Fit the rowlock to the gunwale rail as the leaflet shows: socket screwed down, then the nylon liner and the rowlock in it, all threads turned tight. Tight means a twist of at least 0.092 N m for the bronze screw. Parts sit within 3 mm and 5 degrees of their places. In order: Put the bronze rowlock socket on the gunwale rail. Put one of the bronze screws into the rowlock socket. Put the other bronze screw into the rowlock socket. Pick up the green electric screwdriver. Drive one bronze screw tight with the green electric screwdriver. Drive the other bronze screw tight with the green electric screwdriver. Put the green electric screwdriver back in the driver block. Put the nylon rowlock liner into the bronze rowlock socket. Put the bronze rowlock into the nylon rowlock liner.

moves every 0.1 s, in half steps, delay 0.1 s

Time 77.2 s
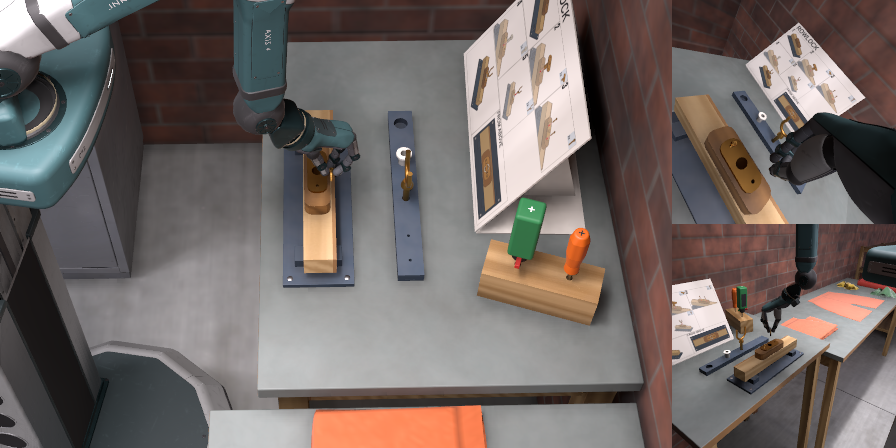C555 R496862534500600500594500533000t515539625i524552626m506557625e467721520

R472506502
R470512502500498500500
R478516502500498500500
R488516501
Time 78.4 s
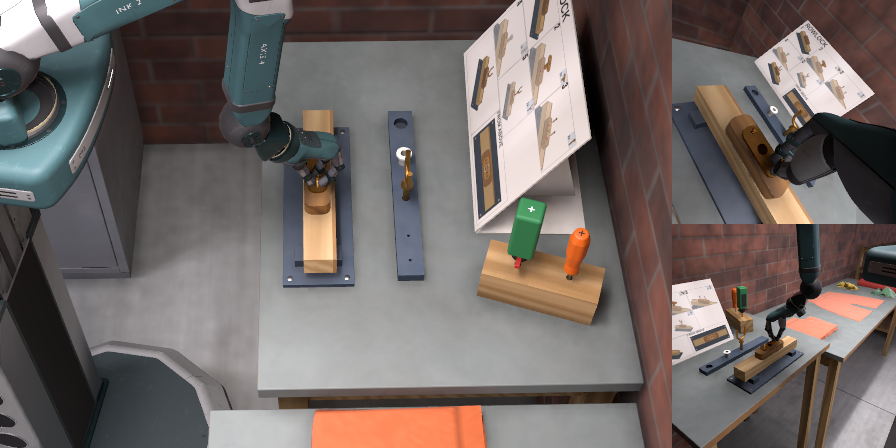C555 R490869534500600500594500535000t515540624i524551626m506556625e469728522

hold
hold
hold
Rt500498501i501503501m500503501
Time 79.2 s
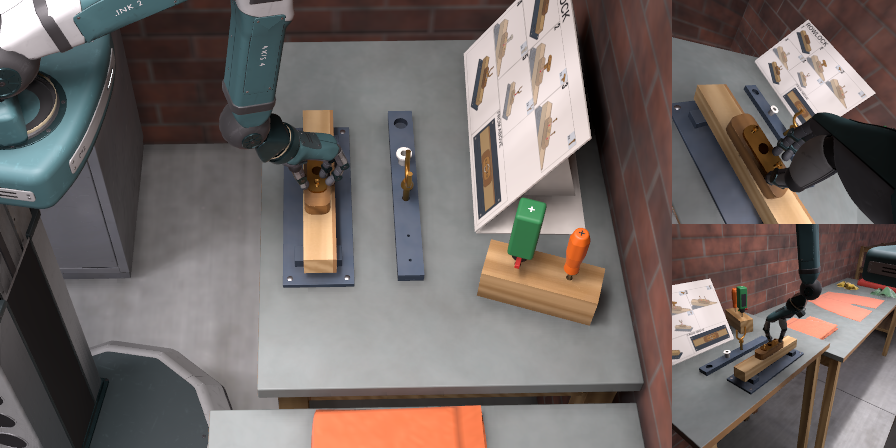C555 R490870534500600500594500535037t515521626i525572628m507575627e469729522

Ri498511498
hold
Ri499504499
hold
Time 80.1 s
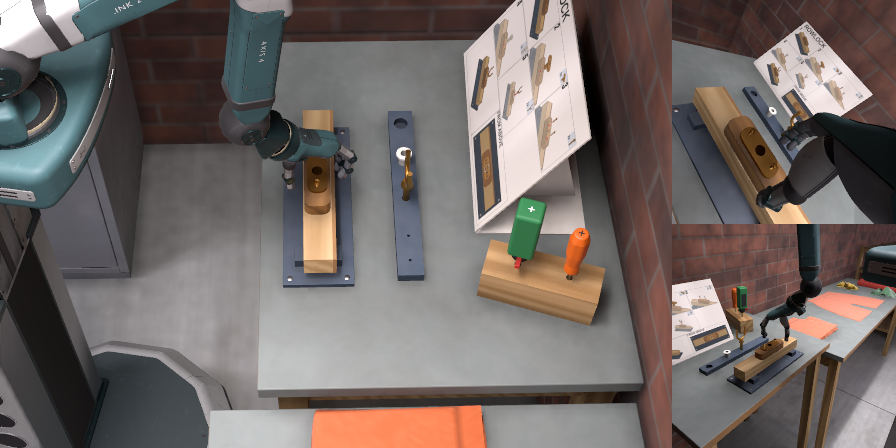C555 R490866534501600500594499535072t515504625i524590625m506590625e468725521

R562438470508512472500
R577442463510514471500
R581448460508514471500
R585450458506514474500
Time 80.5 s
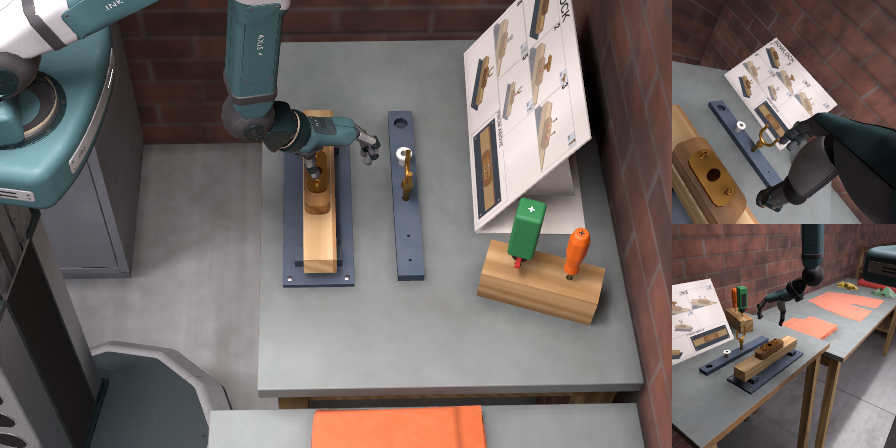C555 R502852529518598505595482527072t515504625i524590625m506590625e467718515

R589454458504514478500
R593458459503514484500
R593464459503512490500
R597466457500512496500
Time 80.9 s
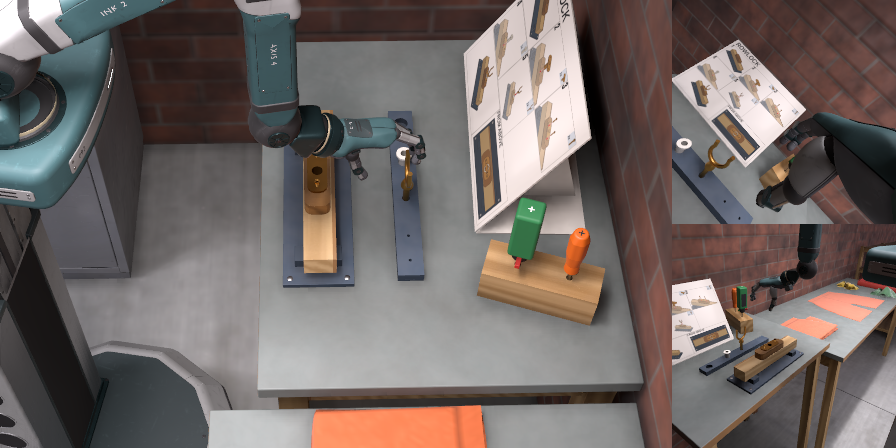C555 R521843521533594506593467517072t515504625i524590625m506590625e468715507

R597470455500512502500
R599474455500510506500
R601478457497510512500
R603482455497508518500
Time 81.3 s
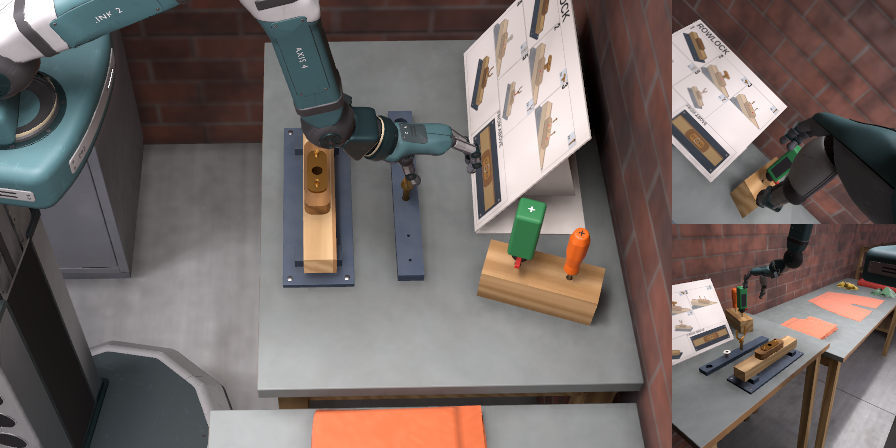C555 R541837513533594504594467509072t515504625i524590625m506590625e468713501

R603486455498508522500
R603490455498508526500
R597494459500508528500
R585496464500506528500
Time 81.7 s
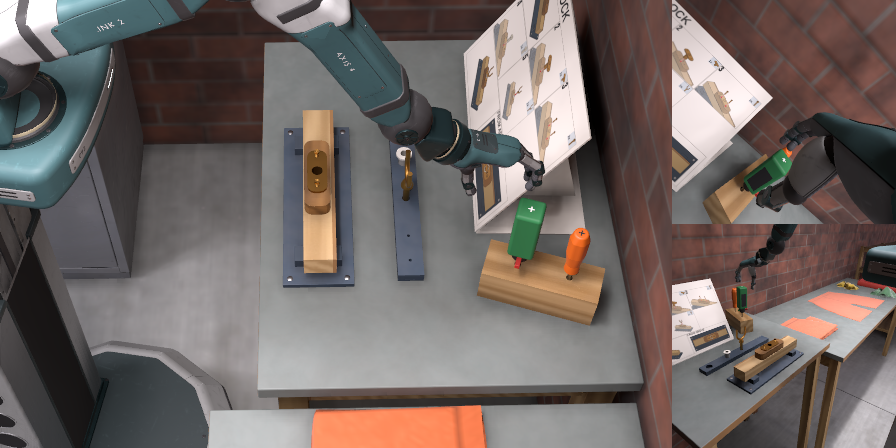C555 R562834504518598501598482504072t515504625i524590625m506590625e471718496

R564498473500504522500
R541498481499502514500
R523498488500502506500
R510498495500500502500
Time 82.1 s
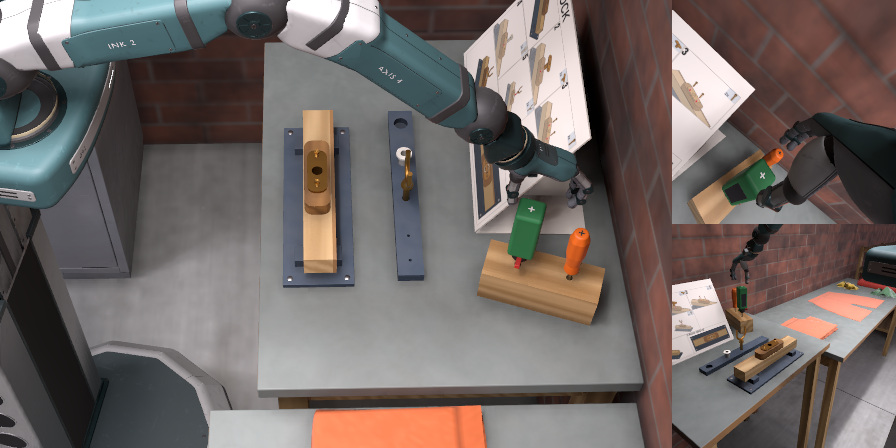C555 R576834498501600500600499500072t515504625i524590625m506590625e475730494

R502500498
hold
hold
hold
hold
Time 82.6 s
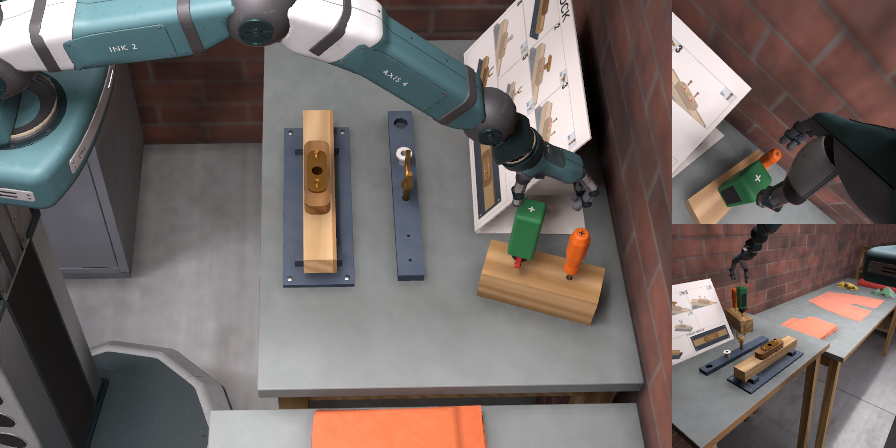C555 R577834498500600500600500500072t515504625i524590625m506590625e475731494

hold
R486524503t500502500i500498500m500498500
R475548506t501513500i500493500m500493500
R475564506t500505500i500497500m500497500
R486566505t501517499i500491500m500491499
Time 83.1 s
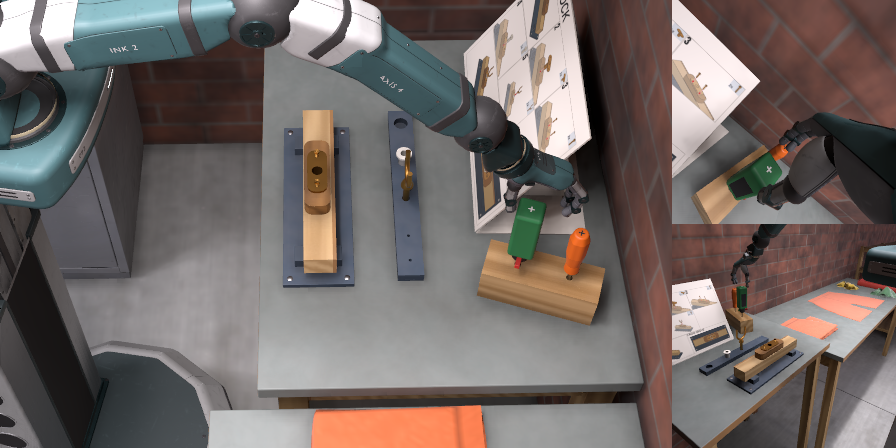C555 R574840499500600500600500501062t515509625i524586625m506586625e475732494

R494568504t500494499i500502500m500502500
R498560502i500503500m500503500
R500544500
R500530498
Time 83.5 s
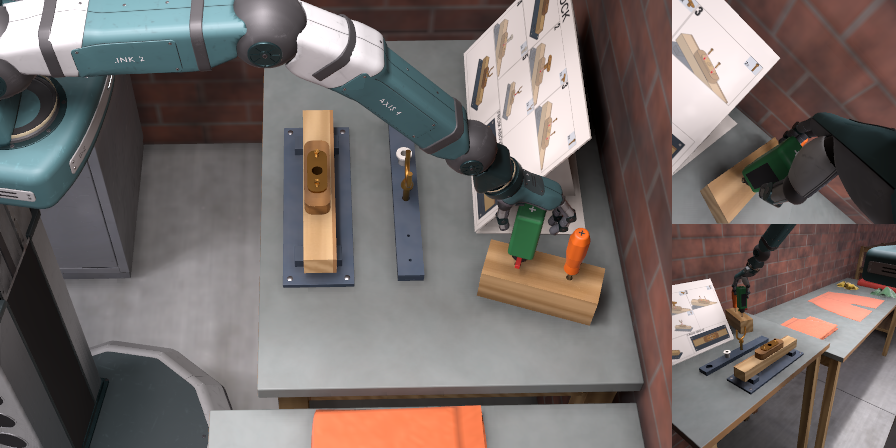C555 R573853499500600500600500501063t515508624i524587625m506587625e477741494

R500514498
hold
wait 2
Rt500507500i500495500m500495500
hold
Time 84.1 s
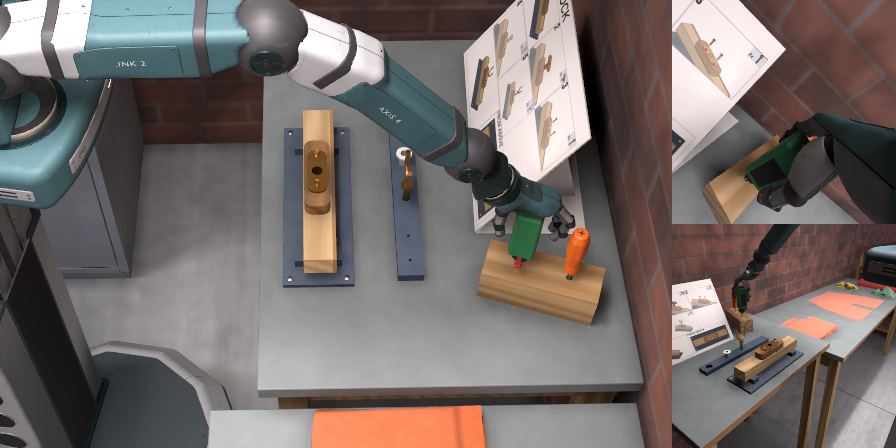C555 R573856499500600500600500501067t515506624i524588625m506588625e477745494

Rt500507500m500495500
Rt500505500i500495500m500495500
Rt500505500i500495500m500495500
Ri500495500m500495500
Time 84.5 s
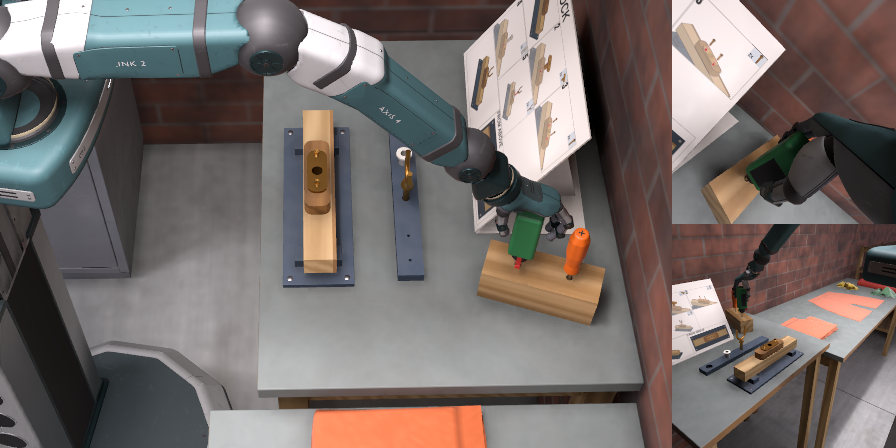C555 R573856499500600500600500501055t515513624i524583625m506582625e477745494

Rt500504500i500495500m500495500
Rt500503500i500495500m500495500
Rt500503500i500495500m500495500
Rt500499500i500501500m500495500
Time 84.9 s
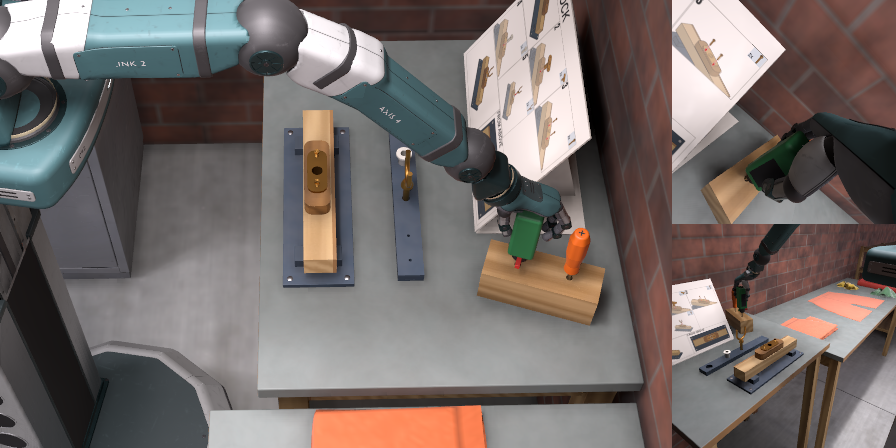C555 R573856499500600500600500501045t516517624i524577626m506576625e477745494

Ri500501500m500495500
Rm500496500
Rm500495500
Rt500508499i500496499m500498499
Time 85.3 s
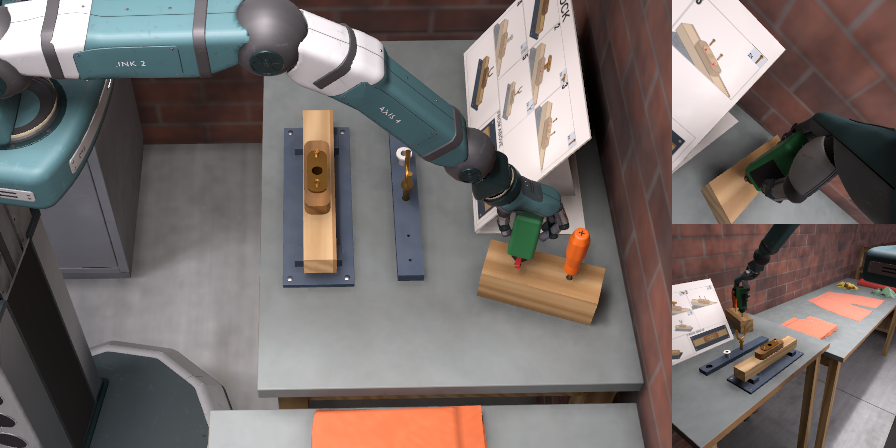C555 R573856499500600500600500501044t515515624i524577626m506570625e477745494

Rt501524496i499488498m500491497
Rt503538489i498482496m499485494
Rt503539487i498481495m499482492
Rt504539487i498479495m499480492
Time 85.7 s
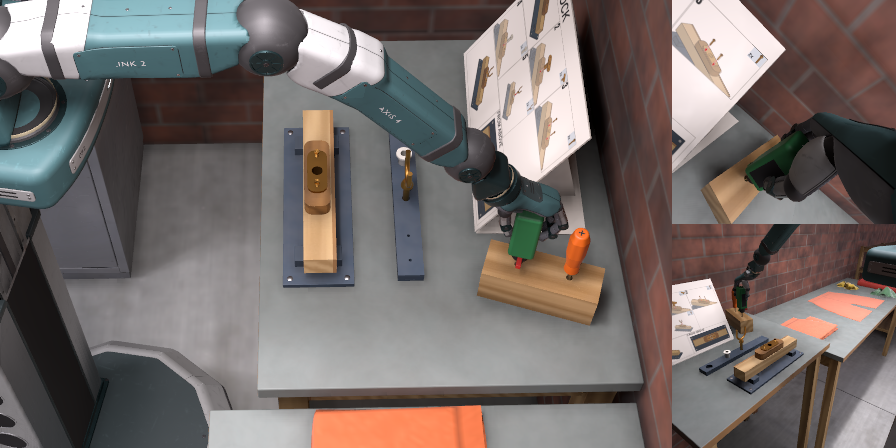C555 R573856499500600500600500501038t515520624i523575625m506570625e477745494

Rm499479492
Rt504538486
Rt504539486
R500486500
R500458500
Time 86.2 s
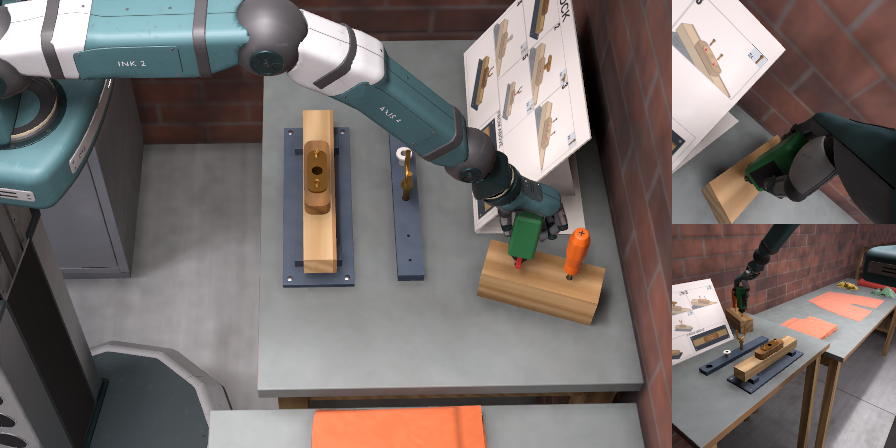C555 R573856499500600500600500501037t515519624i523574625m505569625e477745494

R500432500
R500416500
R498412500
R496412502
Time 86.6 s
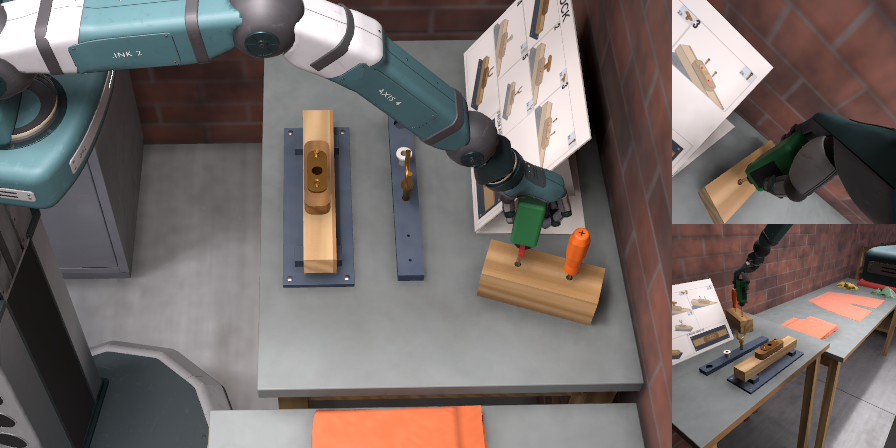C555 R573844499500600500600500501037t515519624i523573625m505569625e476735494

R479420511500498500500
R450430527500496500500
R425444539500492502500
R410456548500490502500
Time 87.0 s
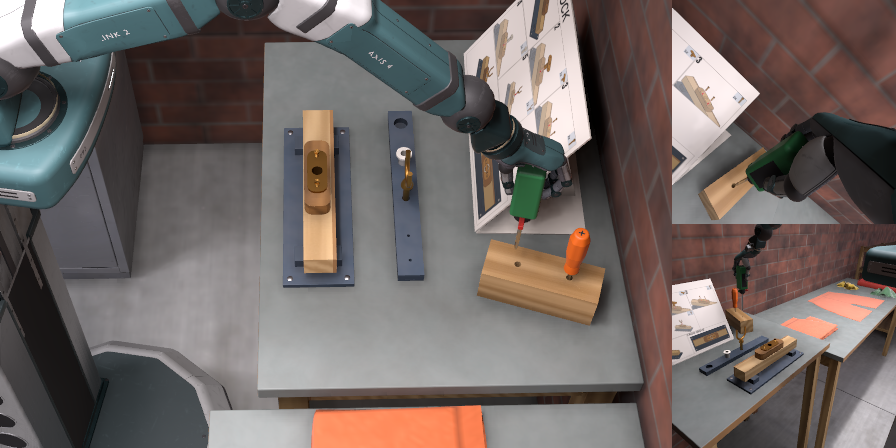C555 R568828501501600500600499502037t515519624i523573625m505569625e471719495

R406470553500490502500
R404480553500490502500
R404488555500488502500
R404496557500488502500
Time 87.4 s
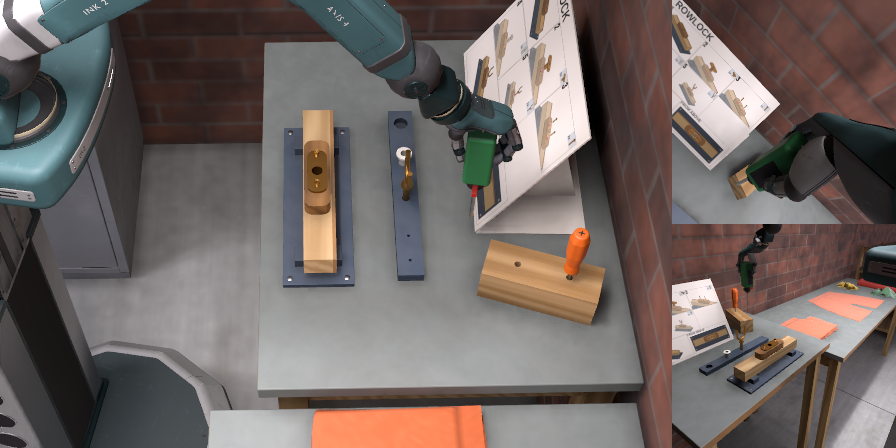C555 R549822511501600500600499509037t515519624i523573625m505569625e462703499

R402500559500486502500
R402502559500486502500
R404500559500486500500
R404500559502484500500
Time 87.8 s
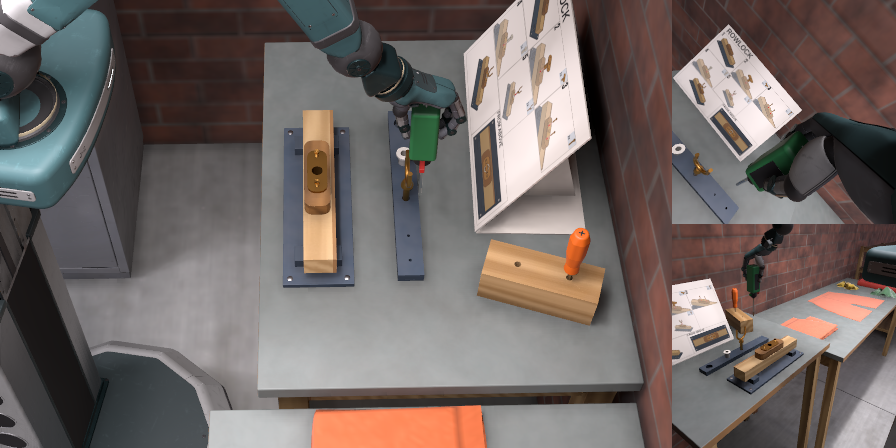C555 R529821522500600500598500518037t515519624i523573625m505569625e454694505

R403500561500484502500
R401502561500482502500
R402502559500480502500
R404500559500480502500
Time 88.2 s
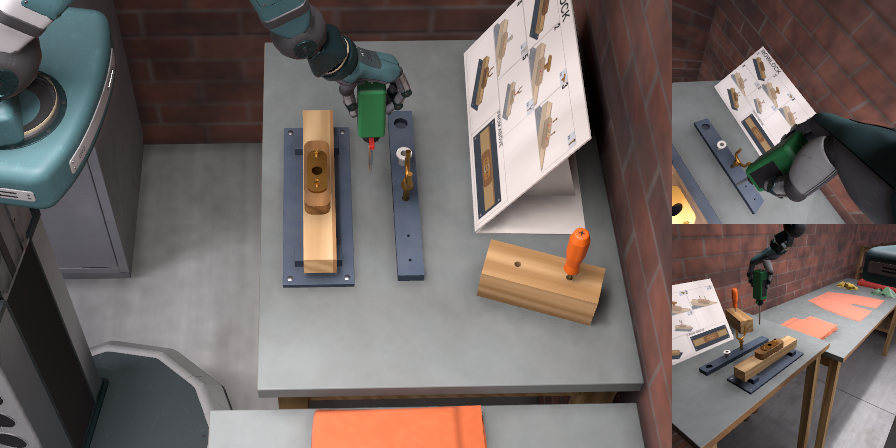C555 R510821534501600500595499530037t515519624i523573625m505569625e447689510

R412502556500482502500
R424506547502484500500
R447514534500488500500
R471520520500492502500
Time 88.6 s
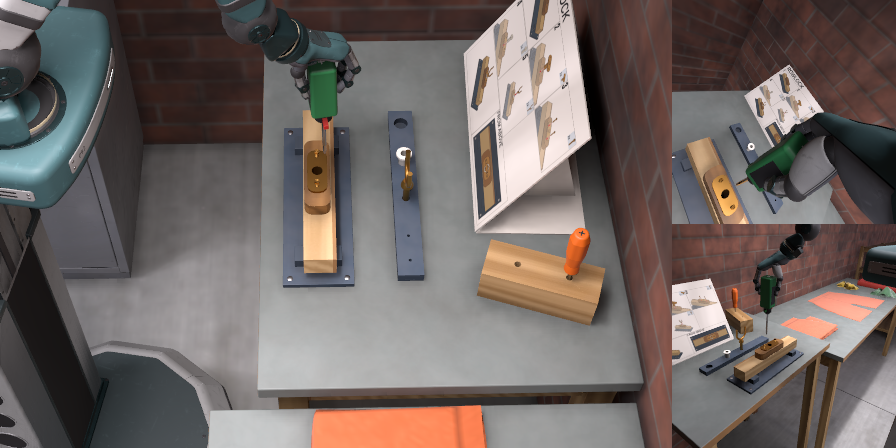C555 R492822544501600500591499542037t515519624i523573625m505569625e441686516

R489518509
R498508504
hold
hold
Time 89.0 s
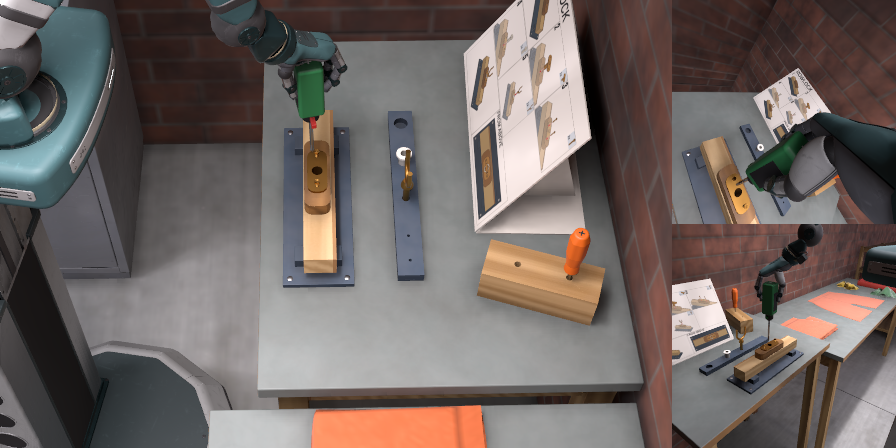C555 R488826546500600500589500545037t515519624i523573625m505569625e443688519

hold
hold
hold
hold
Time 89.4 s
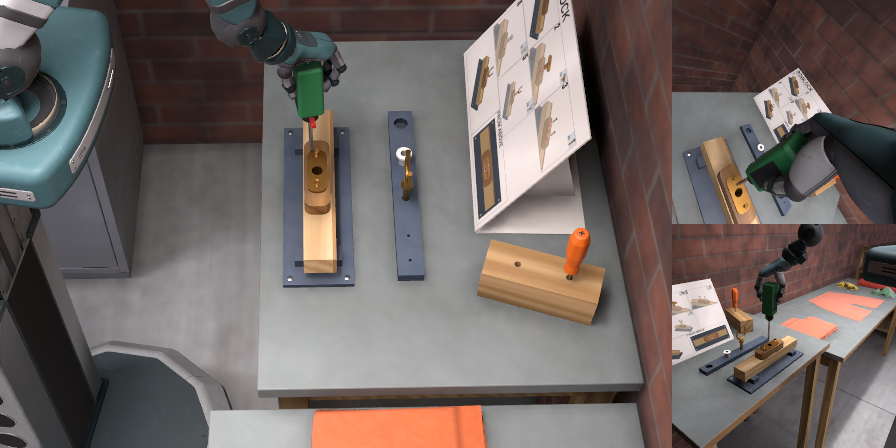C555 R488826546500600500589500545037t515519624i523573625m505569625e443688519

R503500510500496500500
R507502521498494500500
R509506521498494500500
R509508515
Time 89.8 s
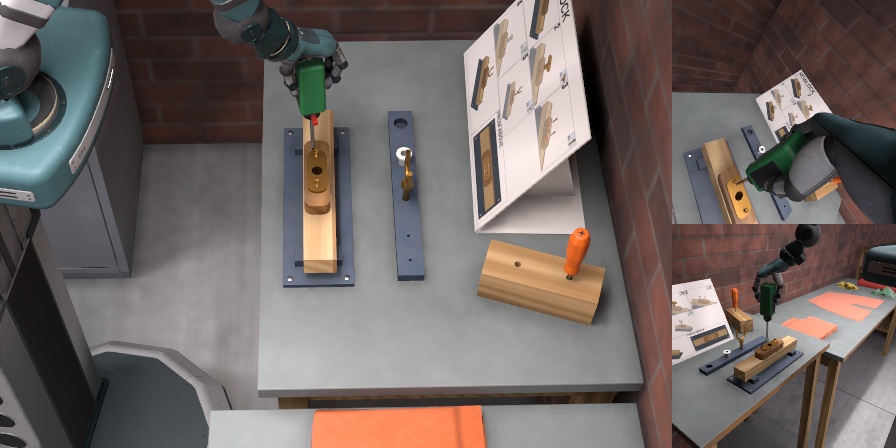C555 R489826549500600499588501548037t515519624i523573625m505569625e443689520

R506508506
R504508502
R502506500
R502504500
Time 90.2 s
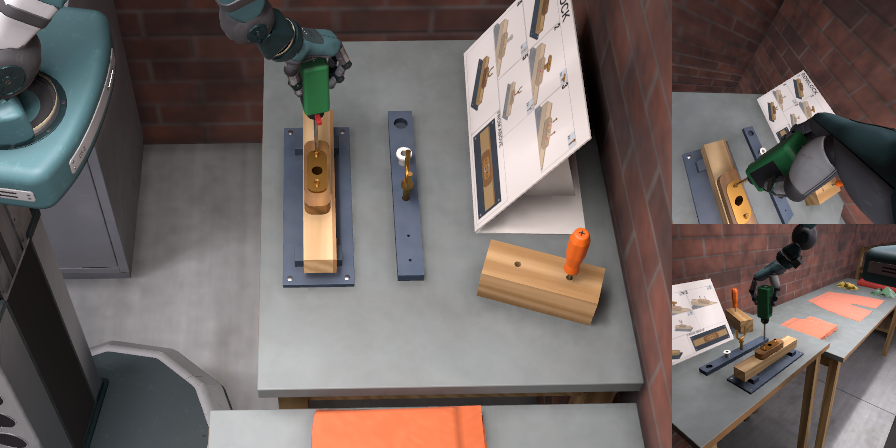C555 R490829550500600499588501548037t515519624i523573625m505569625e445691521

hold
hold
hold
R500502500
R500506500
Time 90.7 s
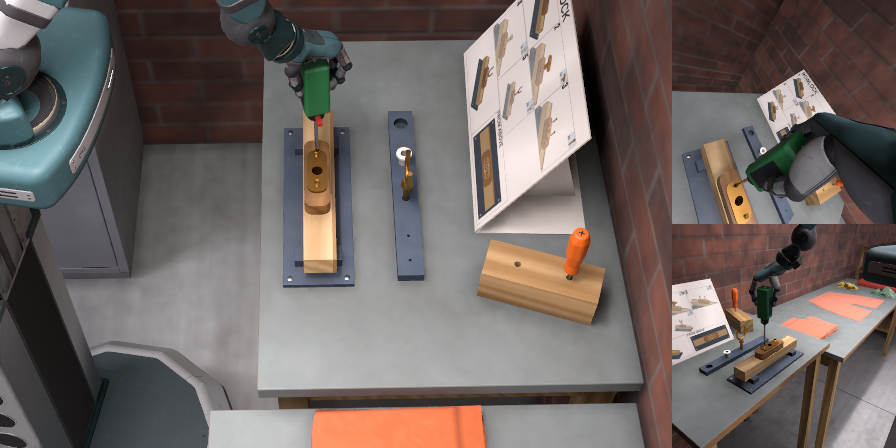C555 R490829550500600499588501548037t515519624i523573625m505569625e445691522

R500508500
R500508500
hold
R500510500
